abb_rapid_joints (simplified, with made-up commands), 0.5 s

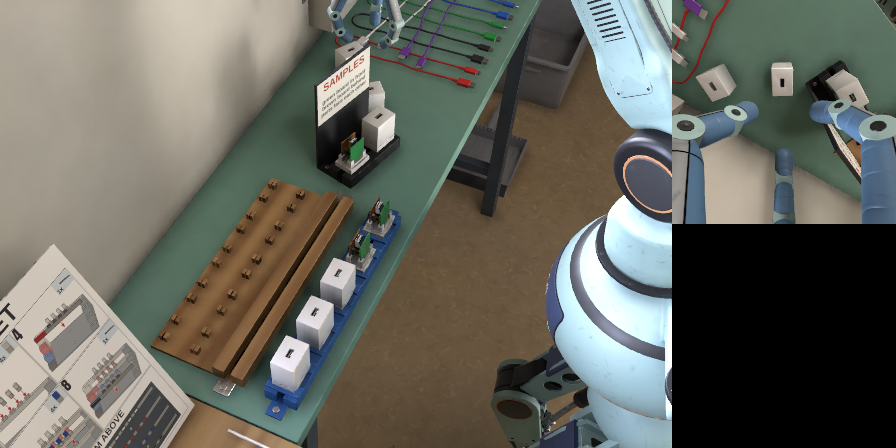R joints 37 28 89 6 58 -126, 426 -317 170, 0 2 -100, 6 100 2, 53, tips 0 -34 147, 30 17 146, -30 17 147. Torso joints 292. Base. Camera 215 805 1031, 15 -63 -76, -97 -23 0
MoveAbsJ [36.8,28.4,89.4,5.6,57.7,-126.3], v10, fine, tool0;
g_MoveTo 52.7;
Set_thumb [0.0,-34.2,146.5];
Set_index [29.7,17.0,146.4];
Set_middle [-29.9,17.3,146.7];
Set_torso [292.1];
Set_base [0.0,0.0,0.0];

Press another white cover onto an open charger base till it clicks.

MoveAbsJ [35.9,36.1,93.4,5.5,45.4,-127.4], v200, fine, tool0;
Set_thumb [0.0,-34.0,146.3];
Set_index [29.8,17.1,146.3];
Set_middle [-29.9,17.4,146.6];
